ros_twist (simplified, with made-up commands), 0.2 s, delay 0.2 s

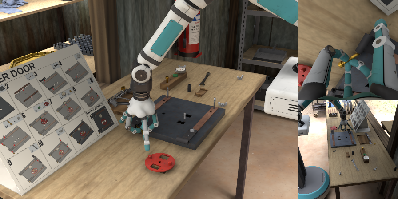R 586 235 34, 7 -4 -100, -47 -89 0, 5, tips 0 -10 132, 97 -31 142, 6 8 133, -7 9 133, -96 -31 142. Base. Camera -25 1143 704, 48 -76 -44, -85 -52 -3

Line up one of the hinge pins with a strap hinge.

twist: {linear: {x: 0.003, y: 0.008, z: 0.002}, angular: {x: 0.00, y: 0.00, z: 0.00}}
gripper: {position: 0.000}
thumb: {thumb_x: 0.000, thumb_y: 0.000, thumb_z: 0.000}
index: {index_x: 0.000, index_y: 0.000, index_z: 0.000}
middle: {middle_x: 0.000, middle_y: 0.000, middle_z: 0.000}
ring: {ring_x: 0.000, ring_y: 0.000, ring_z: 0.000}
little: {little_x: 0.000, little_y: 0.000, little_z: 0.000}
cmd_vel: {linear: {x: 0.000, y: 0.000}, angular: {z: 0.00}}
